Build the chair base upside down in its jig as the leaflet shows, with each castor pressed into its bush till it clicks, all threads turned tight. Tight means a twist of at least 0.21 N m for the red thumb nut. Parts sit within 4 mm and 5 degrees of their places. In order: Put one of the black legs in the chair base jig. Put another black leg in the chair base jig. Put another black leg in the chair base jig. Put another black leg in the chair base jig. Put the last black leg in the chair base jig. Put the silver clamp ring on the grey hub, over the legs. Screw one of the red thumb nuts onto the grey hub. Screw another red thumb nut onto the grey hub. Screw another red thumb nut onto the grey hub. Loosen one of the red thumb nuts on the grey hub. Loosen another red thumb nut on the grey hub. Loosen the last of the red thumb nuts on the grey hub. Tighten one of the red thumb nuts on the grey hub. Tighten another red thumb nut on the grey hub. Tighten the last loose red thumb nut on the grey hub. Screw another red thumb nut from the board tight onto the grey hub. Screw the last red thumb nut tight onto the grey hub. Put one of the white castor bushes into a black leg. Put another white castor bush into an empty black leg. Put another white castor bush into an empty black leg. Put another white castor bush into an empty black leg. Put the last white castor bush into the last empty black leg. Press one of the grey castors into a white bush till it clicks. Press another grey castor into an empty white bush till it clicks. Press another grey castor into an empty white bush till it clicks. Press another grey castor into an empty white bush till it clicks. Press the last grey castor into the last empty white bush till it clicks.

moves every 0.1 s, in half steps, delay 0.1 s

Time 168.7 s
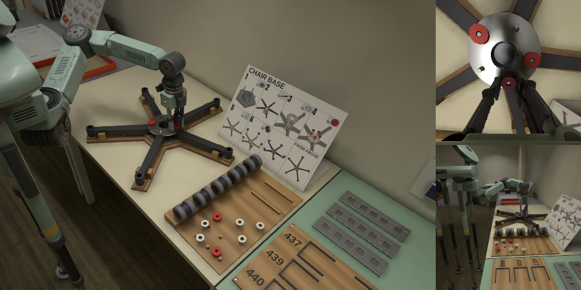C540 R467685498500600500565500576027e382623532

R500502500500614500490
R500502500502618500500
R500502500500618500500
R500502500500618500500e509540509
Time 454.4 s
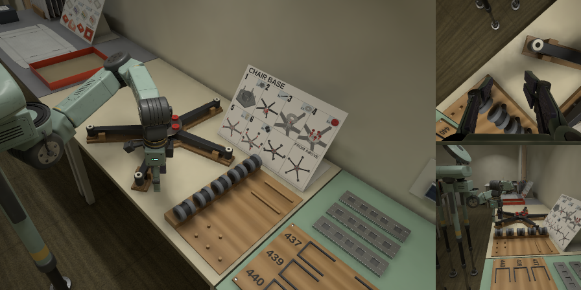C540 R461677420497600502494498600061e427631498

R566500444498588502500e560494441
R557498451498576500500e552504448
R542500463500558500500
R528502479500536500500
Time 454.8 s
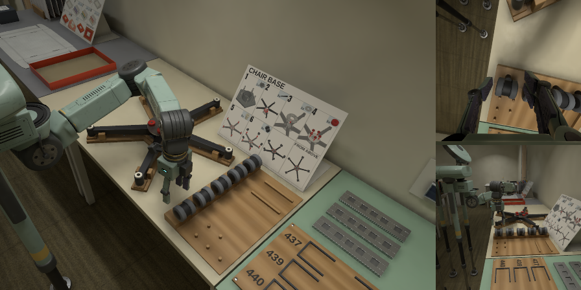C540 R476676407496600503560500580061e440631486

R513502488500518500500
R506500497
hold
hold
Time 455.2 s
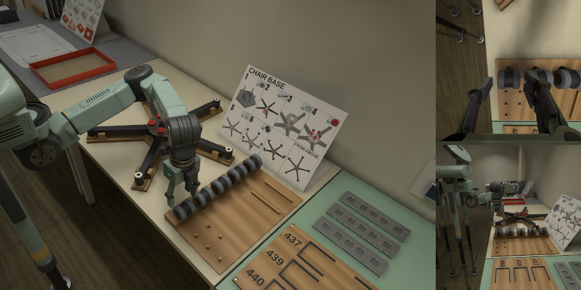C540 R480677404496600504573500568061e444633482

hold
hold
R500506500
R502514500
R502530500
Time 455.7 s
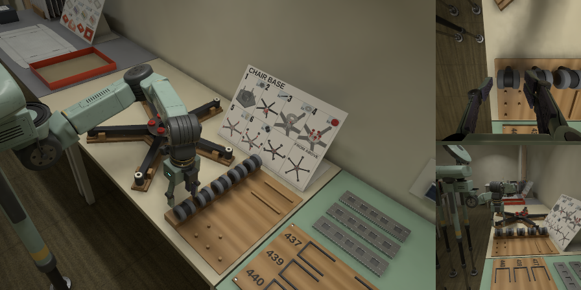C540 R480677404497600504573500568061e444633482

R500544500
R500550500
R500548500
R500536500
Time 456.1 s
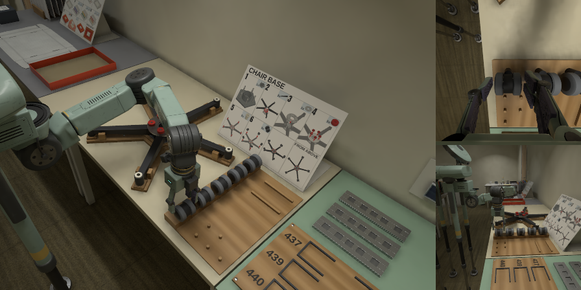C540 R480685404496600504573500568061e444637483

R500522500
R500508500500500498500
hold
hold
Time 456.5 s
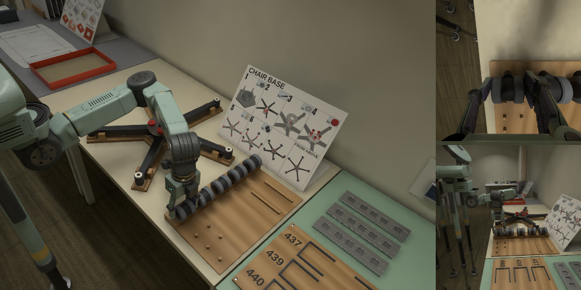C540 R480690404496600504573500568061e445639483

hold
R500500500500500500460
R500500500500500500460
R500500500500500500460
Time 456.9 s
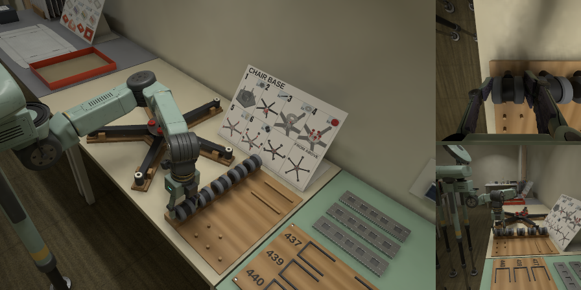C540 R480690404497600503573500568057e444639483

R500500500500500500460
R500500500500500500490
R500500500500500500490
R500500500500500500490
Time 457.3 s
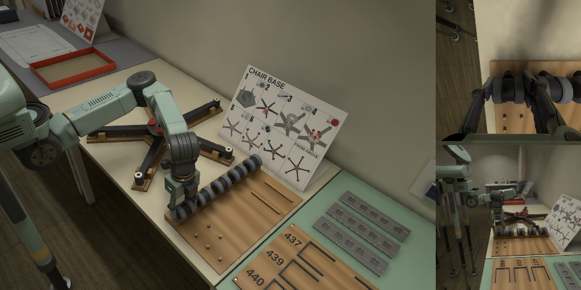C540 R480690404497600503573500568052e444639483

hold
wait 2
R500488500
R500474500
R500442500
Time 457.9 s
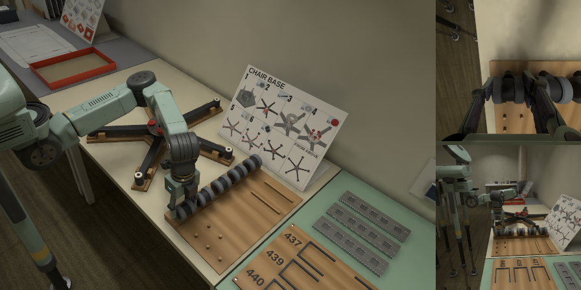C540 R480690404497600503573500568052e444639483

R496420502500496500500
R490420515500484500500
R479440531500468500500
R462464555498444500500
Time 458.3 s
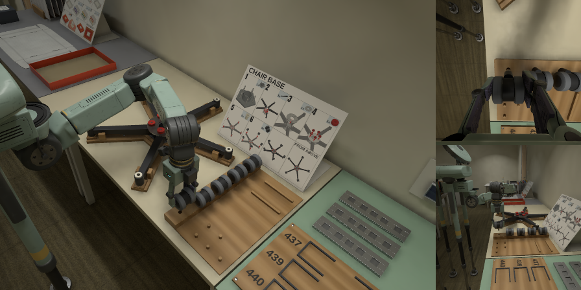C540 R479676405497600503570500572052e443632483

R444484575498420500500
R434498590500406500500
R428502593500398502500e382474576
R426500593500394502500e367472570
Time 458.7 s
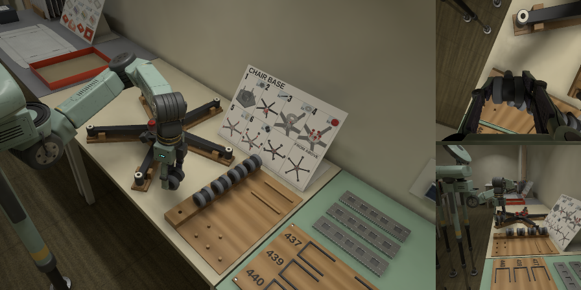C540 R469671419497600501526500596052e428627496

R424500591500396500500e360476558
R422500592500394500500e347476550
R420500590500396500500
R418500588500394502500
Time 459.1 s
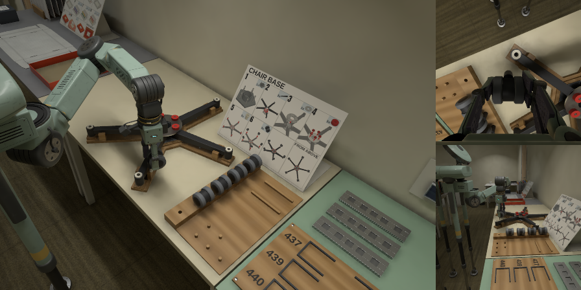C540 R453671437498600498454501589052e399622508

R417500582500396502500
R415500582502394502500
R415500580502398502500e331488469
R411500581502396502500e331490451
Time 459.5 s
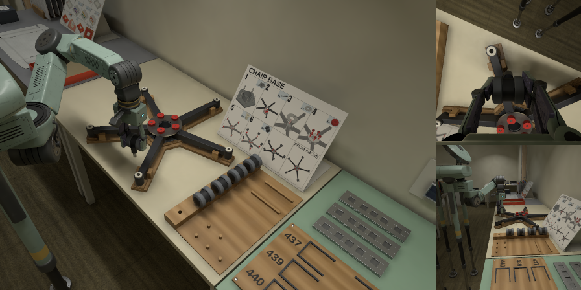C540 R436671455500600497406501534052e365620510

R410500577502396502500e342496438
R408500577502394502500e350498423
R408500575502396502500e363496409
R406500573500398502500e378498399
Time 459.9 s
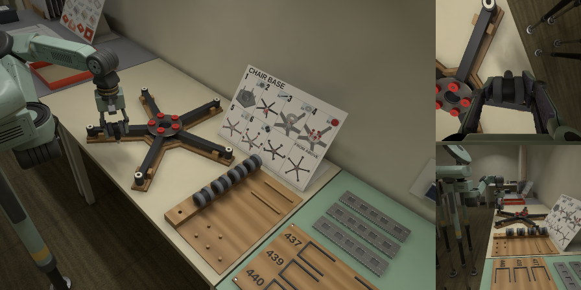C540 R418671471501600499408500460052e331619498

R402500572500396502500
R401500568502396502500
R407498563502400504500e426522418
R416498556500412504500e446524436
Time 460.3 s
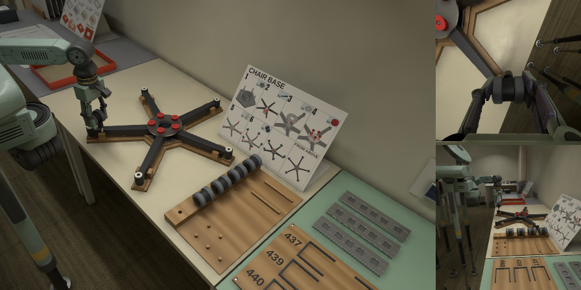C540 R398671485501600499459500409052e308620476

R433500546500430502500e463510444
R455500529502456502500
R478500515502478502500
hold
